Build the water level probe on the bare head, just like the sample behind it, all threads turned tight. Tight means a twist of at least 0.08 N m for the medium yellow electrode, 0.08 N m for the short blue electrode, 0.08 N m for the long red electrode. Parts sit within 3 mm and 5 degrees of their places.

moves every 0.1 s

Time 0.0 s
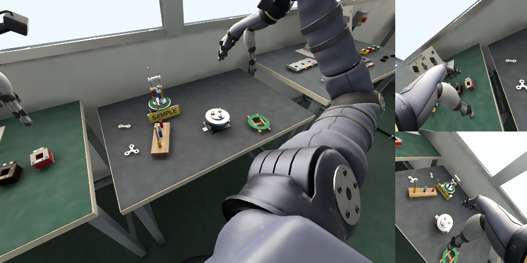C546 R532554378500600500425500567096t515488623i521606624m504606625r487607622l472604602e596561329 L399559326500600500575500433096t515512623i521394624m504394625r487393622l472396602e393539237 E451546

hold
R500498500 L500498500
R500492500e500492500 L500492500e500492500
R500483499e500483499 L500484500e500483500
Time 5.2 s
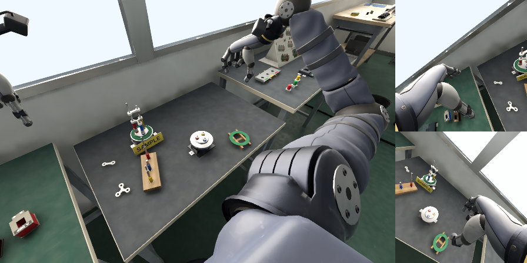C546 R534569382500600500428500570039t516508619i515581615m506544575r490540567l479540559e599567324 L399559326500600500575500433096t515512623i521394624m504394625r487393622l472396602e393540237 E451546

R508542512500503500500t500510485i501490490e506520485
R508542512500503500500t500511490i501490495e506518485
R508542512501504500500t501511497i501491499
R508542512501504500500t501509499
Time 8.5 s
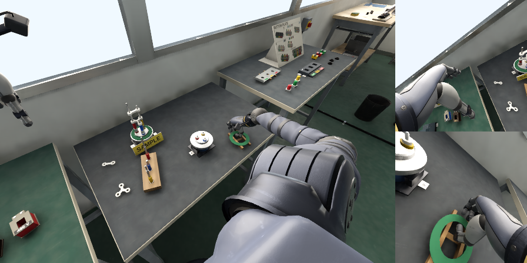C546 R551666407500600500447500585015t517526607i517568608m506544574r490540567l478539559e593591317 L399559326500600500575500433096t515512623i521394624m504394625r487393622l472396602e393540237 E451546

R499500500
hold
Rt501504500i501496500
Rt501505500i501495500
Ri501495500
Rt500503500i500495500
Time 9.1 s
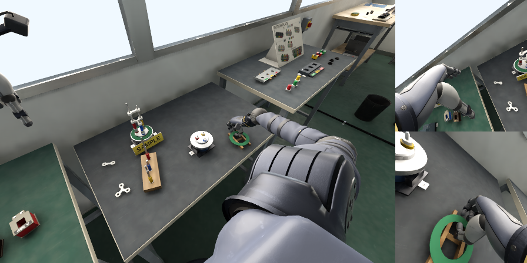C546 R551666407500600500447500585008t518530607i518563608m506544574r490540567l478539559e593591318 L399559326500600500575500433096t515512623i521394624m504394625r487393622l472396602e393540237 E451546

Ri500495500
Rt500502500i500495500
Rt500502500i501495500
Rt500500499i500499499
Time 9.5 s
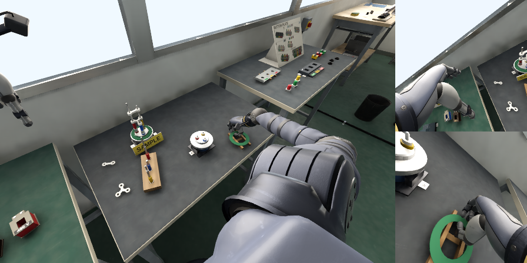C546 R551666407500600500447500585004t517532607i518559609m506543574r490540567l478539559e593591318 L399559326500600500575500433096t515512623i521394624m504394625r487393622l472396602e393540237 E451546

Rt500501498i500498498m500500499r500500499
Rt501504497i501496497m500500497r500500497l500500497
Rt501505497i501494497l501500497
Ri501495498m500500497r500500497
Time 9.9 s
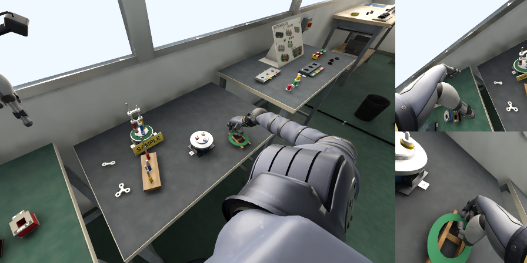C546 R551666407500600500447500585002t518534605i519558607m506544572r490540564l478539557e593591318 L399559326500600500575500433096t515512623i521394624m504394625r487393622l472396602e393540237 E451546

Rt500505499i501494498m500500497r500500497l501501498
R500498500t500502500i501496499m500500497l501501498
R500495500m500500497r500500497l500500498
R500489500m500500497r500501498l500500498
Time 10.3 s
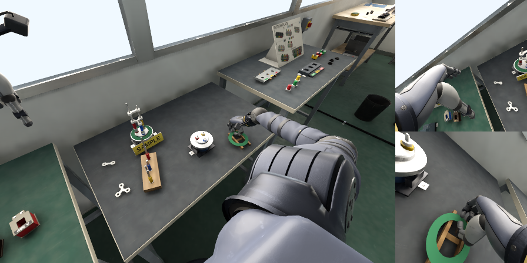C546 R551665407500600500447500585002t518534606i519557608m506544568r490540561l479540555e594591317 L399559326500600500575500433096t515512623i521394624m504394625r487393622l472396602e393540237 E451546

R500483500
R497475499
R493470498499499499500
R485469496498498499500e505482507
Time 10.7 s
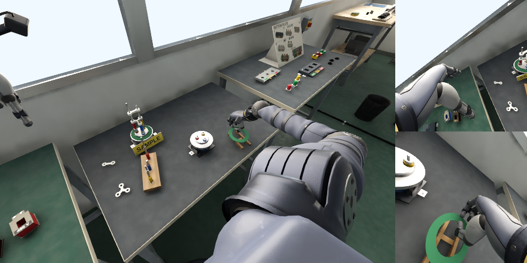C546 R550655406500600500447500585002t518534607i519557608m506544566r490541560l479540554e596586317 L399559326500600500575500433096t515512623i521394624m504394625r487393622l472396602e393540237 E451546

R477470494497498499500
R470470493496497498500
R467470493496497497500
R466472492496497497500
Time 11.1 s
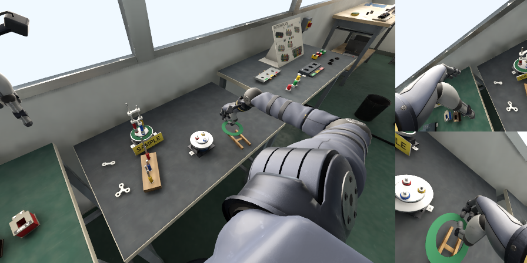C546 R537641403504600495444506582002t518534607i519557608m506544566r490541560l479540553e596578323 L399559326500600500575500433096t515512623i521394624m504394625r487393622l472396602e393540237 E451546

R466474492496497497500
R464480492496497498500
R463489491496497498500e485465526
R466498491497497498500
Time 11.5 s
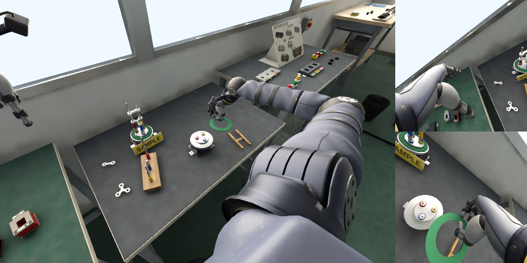C546 R522633400508599490440513579001t518534607i519557608m506544566r490541560l479540553e591567333 L399559326500600500575500433096t515512623i521394624m504394625r487393622l472396602e393540237 E451546

R472503493498497498500e471434531
R475504495498498499500t500504498i500496499m500500501r500501500l500500501e461431529
R471507494497498499500e454451525
R466511491497498498500t500506497i500496499m500501500r500501499l500501500e451470522
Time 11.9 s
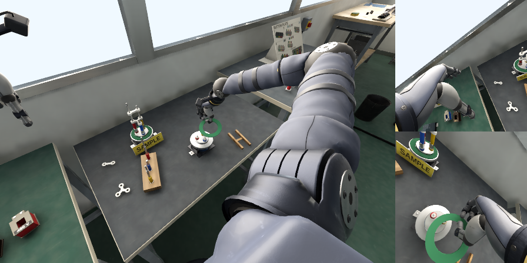C546 R509635397511598486438518576001t518533607i519556608m506544567r490541560l478540554e575540346 L399559326500600500575500433096t515512623i521394624m504394625r487393622l472396602e393540238 E451546

R471514493498498498500t500507496i501495498m500501499r500501498l500501499
R481515495
R492513497499499501500t501508496i501494498m500501498r500501498l500500498
R498509499t501507496i501495498m500500498r500501498
